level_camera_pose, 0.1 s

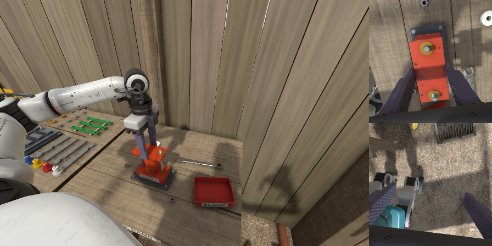R 354 183 -83, 0 100 0, 77 0 -64, 128. L -132 394 405, 0 100 0, 32 0 95, 56. Base. Camera 544, 0 56 83, 100 0 0
R589546229500600500577500436128 L467598351500600500532500595056 B500500500

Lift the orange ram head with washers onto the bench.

L467598351500600500532500595046
